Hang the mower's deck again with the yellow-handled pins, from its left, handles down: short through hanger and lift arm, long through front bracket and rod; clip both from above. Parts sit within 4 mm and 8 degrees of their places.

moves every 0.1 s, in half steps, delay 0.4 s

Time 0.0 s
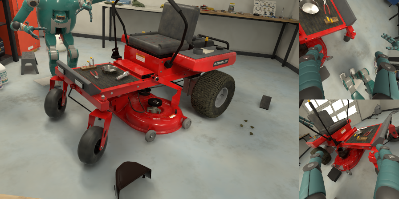C526 R265619774598518488482535408126t500425646i512574647m488574647e170621845 L349582823483577439406469487126t500575645i512426647m488426647e399531922

hold
R500504500 L500504500
R500516500e493506496 L500516500e501512498
R500532500e487516496 L500532500e502526496
R500544500502500501500e488526496 L501544498502500501500e504538496
R500550500e496532500 L501550498e505542494
R500548500e496532500 L500548500e507546495
R500542500e496532498 L501546498e507546495
R500536500e496532498 L502548496504500502500e506546492
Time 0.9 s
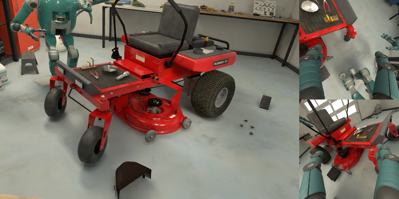C526 R265624774598518488482536408126t500425646i512574647m488574647e169623845 L350587823483577439406469487126t500575645i512426647m488426647e399534921

R500542500e496534498 L504556493505500503500e509548487
R500542500e496534498 L505560494505500503500e509548487
R500538500e496534498 L505556494503500504500e508548488
R500536500e496534498 L503554495503500504500e508550488
R500538500e496536498 L503558495504500502500e509550487
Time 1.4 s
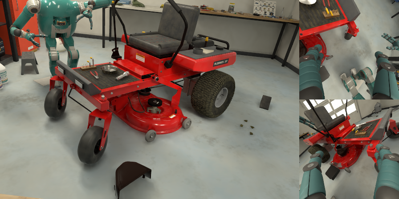C526 R265637774598519488482536408126t500425646i512574647m488574647e168632844 L350601822482578441406468487126t500575645i512426647m488426647e401546919

R500538500e496536498 L504560493505500503500e510552485
R499530497e495534497 L504550493e509552487
R498518499498500499500e493524496 L504534497504500502500e508544493
L501512498
L500502500
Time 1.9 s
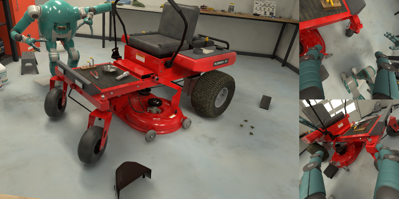C526 R265648774598519488482536408126t500425646i512574647m488574647e167641844 L351618820480580444407466486126t500575645i512426647m488426647e403560916

hold
hold
hold
B501499501
B504495507
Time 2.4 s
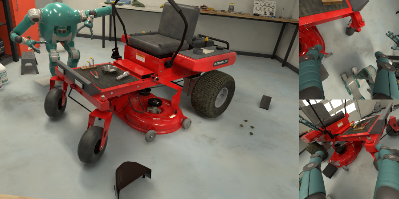C526 R265651774598518488482535408126t500425646i512574647m488574647e166646843 L351623820479581445407466485126t500575645i512426647m488426647e405568914

B511489517
B519482528
B525475537
R501502498 B529471543
B531469546
B530470545
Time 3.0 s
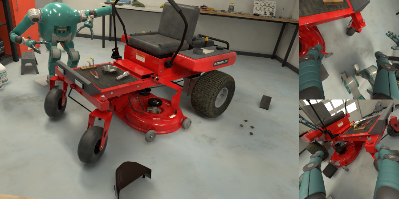C526 R267651771598518490484535408126t500425646i512574647m488574647e166646838 L352623819480581445408466483126t500575645i512426647m488426647e403568914

B528473542
B523477536
B517482527
B510489516
hold
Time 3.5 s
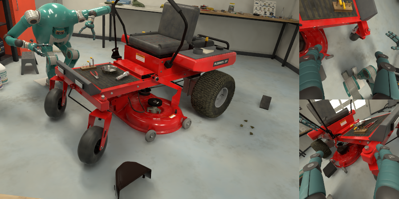C526 R282651752598518506499535406126t500425646i512574647m488574647e172646802 L359624813489581442412466468126t500575645i512426647m488426647e394568915

hold
hold
hold
hold
hold
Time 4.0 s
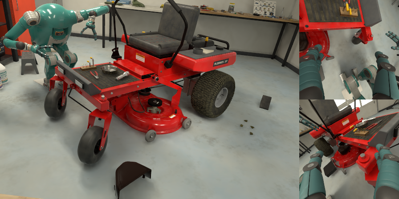C526 R292651743597518515508536407126t500425646i512574647m488574647e178646783 L363624810494581442415466461126t500575645i512426647m488426647e389568915

R507504501t500506500i500494500m500494500 L503498503496492513500t500494500i500506500m500506500
R516506503501502501500t500512500i500488500m500488500 L504494504493482526500t500488500i500512500m500512500
R517508505502502504500 L506492505493478532500t500488500i500512500m500512500
R516508503502502504500t500510499i500490499m500490499 L506494505495478530500t500490500i500511500m500511500
R519508503503502503500t500507500i500489500m500489500 L507494504495478530500t500493500i500511500m500511500
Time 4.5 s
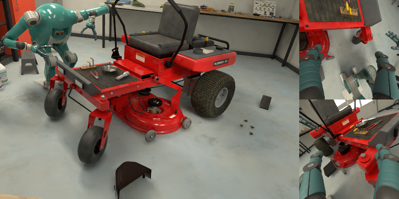C526 R292651743597518514507535407126t500425646i512574647m488574647e178646783 L363624810494581441415465460126t500575645i512426647m488426647e389568915

R519506503501502501500t500506500i500489500m500489500 L507492504495480530500t500495500i500511500m500511500
R517508505500502503500t500505500i500488500m500488500 L506490505495480530500t500495500i500511500m500511500
R517508505502502504500t500506500i500489500m500489500 L506490505495478530500t500494500i500511500m500511500
R519506503502502504500t500507500i500489500m500489500 L509490505495478530500t500493500i500511500m500511500
R519506503502502504500t500508500i500488500m500488500 L509490505496480531500t500492500i500511500m500511500
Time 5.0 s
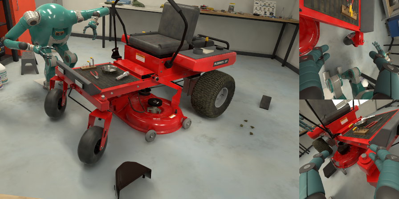C526 R297654744597520513505537407098t500441646i512556647m488556647e179647781 L364621811484574434439440448098t500559646i512444647m488444647e387573923

R519506503502502504500t500509500i500488500m500488500 L507490507496480531500t500491500i500512500m500512500
R519506503503502503500t500509500i500488500m500488500 L509488508497478530500t500491500i500512500m500512500
R517506505503502503500t500509500i500488500m500488500 L510488507497478530500t500491500i500512500m500512500
R519506503502502504500t500509500i500490500m500490500 L510486507496478531500t500491500i500511500m500511500
R519506503502502504500t500511500i500495500m500495500 L512486508496480531500t500489500i500506500m500506500
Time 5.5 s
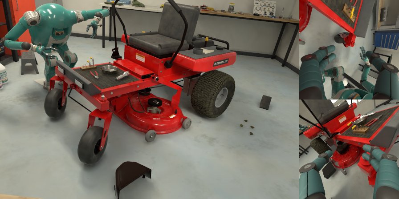C526 R302655745596524512502539408072t500450646i512540647m488540647e181648777 L366618813478565427470424442073t500550646i512460647m488460647e384578929

R519506503t500512500i500496500m500496500 L512486508497480530500t500488500i500504500m500504500
R519504503502502504500t500512500 L512484508497480530500t500488500
R519504503502504504500t500504499i500495499m500495499 L512484508497480530500t500495499i500505499m500505499e484506518
R520504505502502504500t500513496i500488497m500488497 L512482508496478531500t500487496i500512497m500512497
R519504503503502503500t500504499i500497499m500497499 L513482509498478533500t500497500i500500499m500500499
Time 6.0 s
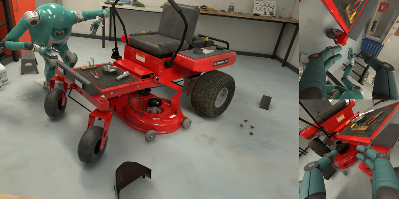C526 R307657746596526510498540409045t500464646i512526647m488526647e183650773 L369614815475556421506419441045t500536646i512474647m488474647e380583935

R519504503503502503500t500511497i500495498m500495498 L515482508498480533500i500497500m500497500
R519504503503502505500t500497502i500506502m500506502 L515482508497480530500
R519502503503502505500 L515480511497480530500t500501500i500497501m500497501
R520502505502502504500 L515480511496480531500
R521502503502502504500i500503500m500503500 L516478509496480531500
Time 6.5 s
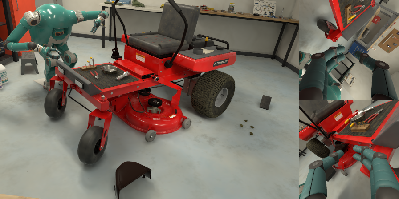C526 R312659747595529508495542409023t500478644i512518645m488518645e188653771 L372609817477547415541425448025t500523645i512481645m488481645e376586940

R520502502502502504500 L516478509496480531500
R519502503503502505500 L518478510493480532500
R519502503503502505500 L516476512493480532500
R520500502502502504500 L519474512493482532500
R520500502502502504500 L519474512493482532500
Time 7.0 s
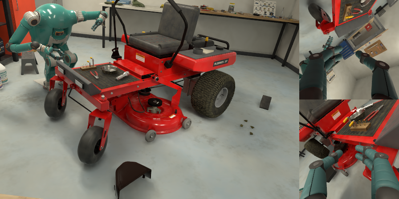C526 R318659747594533507491544410031t500475646i512523647m488523647e194657770 L377603819482538409570440461032t500525645i512476646m488476646e371589944

R520500505503502505500 L519476512492482530500
R520498505503502505500 L519476512492482530500
R520498502503502505500 L519476512492482533500
R520498502503502505500 L519476512492482533500
R519498503503502505500 L519478512490484532500
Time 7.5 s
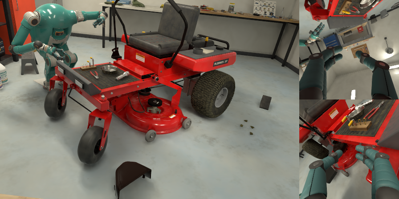C526 R323660748593537506487545412032t500475646i512524646m488524646e201661769 L382596822489528405591463479032t500525645i512476646m488476646e366590948

R520496505502502504500 L519480515490484532500
R520496502502502504500 L519484515489484533500
R520496502503502505500 L518484513489486533500
R520496502503502505500 L519486515489488533500
R520496502503502505500 L519486515489488533500
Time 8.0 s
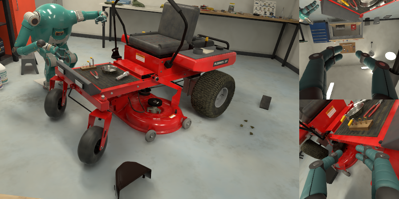C526 R328659749591542505483547413032t500475646i512524646m488524646e209664767 L388590825498518402600492497032t500525645i512476646m488476646e362590951

R519496503503502505500 L518490516491488535500
R520494502503502505500 L518492516491488535500
R520492502503502505500e530500484 L517494517489488533500
R519492503503502505500 L517496517489488533500
R517492502503502505500 L517498517489490533500
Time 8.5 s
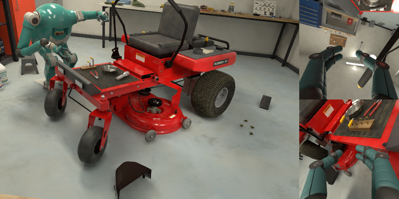C526 R334658749589546504479549415032t500475646i512524646m488524646e217667765 L393585829507509401597524509032t500525645i512476646m488476646e357591954

R518494500503502505500 L517500517489490533500
R520492502503502505500 L517502517488490535500
R517492502502502507500 L514506518489490536500
R517492502503502508500 L515508522489490536500
R518490500505502507500 L515510522489492533500
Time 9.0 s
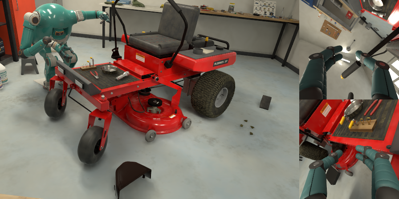C526 R339656750586550504475550417032t500475646i512524646m488524646e226667762 L398584834516503401582555515032t500525645i512476646m488476646e353591956

R518490500503502505500 L515514522489490533500
R516492501502502504500 L512516519490490532500
R510494501 L508510512494494519500
R503498500501500501500 L502504504497498506500
R500500500 L500500500
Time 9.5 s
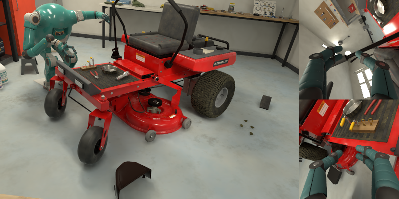C526 R344654750583555504470551419032t500475646i512524646m488524646e235667758 L402586840524499403558580514032t500525645i512476646m488476646e348592959

hold
L501502501500500503500
R507496501500500503500 L505510510495496514500
R514492502503502505500 L510520519492492527500
R517490502503502505500 L513528525489490533500
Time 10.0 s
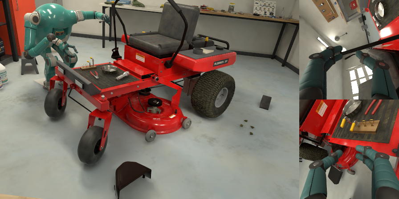C526 R345653750582557504468551420032t500475646i512524646m488524646e239666757 L404588842529498404547587513032t500525645i512476646m488476646e345593959

R518490500503502505500 L513532525488490535500
R517492499503502505500 L511532521488490535500
R516494501503500505500 L510534519491488535500
R516492501503500505500 L508540515491488535500
R516492501505502507500 L506544514491490535500
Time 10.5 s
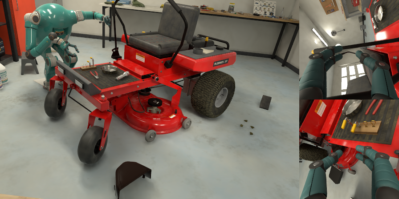C526 R348652750580560504466551421032t500475646i512524646m488524646e244666755 L406593846535499406528596509032t500525645i512476646m488476646e342594961

R518492500503502508500 L506546508491490535500
R517492502502502507500 L503548503491490535500
R516494501503502505500 L500550497491490535500
R514494499503502505500 L497554492492490536500
R517494499503500505500 L494560486495490536500
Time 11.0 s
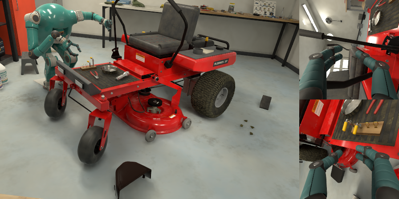C526 R353650750577564505462552424032t500475646i512524646m488524646e252664753 L409603851544502410494600500032t500525645i512476646m488476646e337597962

R517494499503500505500 L492562479498490536500
R516494501503502505500 L490566472499490537500
R516496501503502505500 L485572463502490537500
R516496501503500505500 L482576454505492537500
R514494499505500507500 L479578446508492536500e565528469
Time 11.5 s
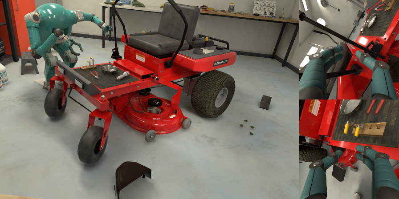C526 R357648750573568506458552426032t500475646i512524646m488524646e260661751 L408619849550512414462592491032t500525645i512476646m488476646e338602961

R514494499505502507500 L475576440511492536500e576526463
R515496498503502505500 L472574438512494535500e585522450
R517498499503500505500 L470566438513494536500e604490438
R516494501503500505500 L468554439513494536500e614464430
R514496499503502505500 L467542444512494535500e619430415
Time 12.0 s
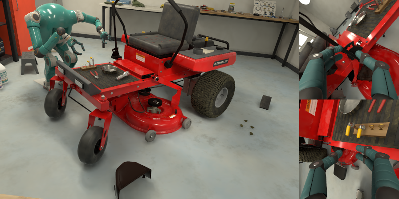C526 R361646750569572508454552428032t500475646i512524646m488524646e267658750 L403639837550532420434574489032t500525645i512476646m488476646e349610955

R513498498504502504500 L472532453510490533500
R513498498504500504500 L474524460509490532500e534546450
R513496501503500505500 L471518461507492531500e512584460
R513496501503500505500 L467512459509494532500e520562448
R513498498503500505500 L465506458510492533500e529540437
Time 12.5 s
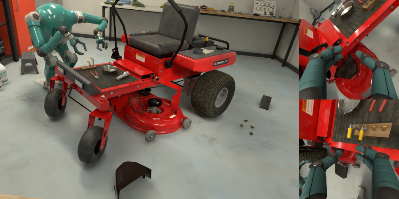C526 R365645750565575509450552430032t500475646i512524646m488524646e274654749 L395655821541556428414551491032t500525645i512476646m488476646e377606937

R513498498503500505500 L464504457509490535500e530538430
R514498499503502505500 L465500458509490535500
R514498499504502504500 L464496460510488533500
R514498499504500504500 L462490461510488533500
R514500499503500505500 L461486463510488533500
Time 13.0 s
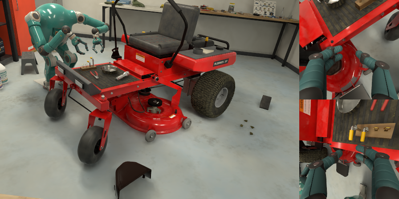C526 R369645750562578512448552432032t500475646i512524646m488524646e278651748 L386659810527572436404523485032t500525645i512476646m488476646e385619922

R514500499505500507500 L464484465512486535500
R513500498505500507500 L463482467513486533500
R513498498503500505500 L463480467512486532500
R513500498503500505500 L463478467512486532500
R514500499504500504500 L463476467513486533500e506500430
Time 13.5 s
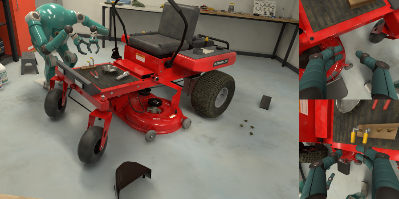C526 R373645749558580514444551435032t500475646i512524646m488524646e283648748 L375658800509584446403494475032t500525645i512476646m488476646e391629902

R513500498504502504500 L461474468515486532500e510488434
R513498498503502505500 L461470468515486532500e508490434
R518500498506500508500 L466472472514486529500e500496441
R527502497509498511500 L473478479511488521500
R528502496509500511500 L479484487508492515500
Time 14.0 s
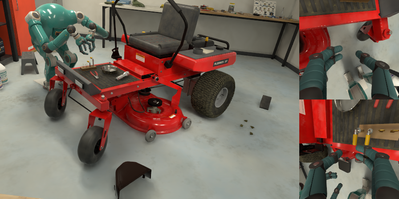C526 R376645749554583518442551437032t500475646i512524646m488524646e288644748 L365652791488590457414469460032t500525645i512476646m488476646e393632881

R522504496508500509500 L485488489505496512500
R514502496505500507500 L493494493503498505500
hold
R501500501 L500498500500500500500
hold
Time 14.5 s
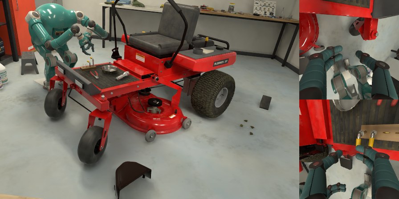C526 R382645748546586524437550441032t500475646i512524646m488524646e294638748 L356646785473590465426457448032t500525645i512476646m488476646e393631867

L500500500
hold
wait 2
R495508490t500502499i500499500m500499500
R490516481500502500500t500509498i500494499m500494499
R489520479t500503499i500498500m500498500
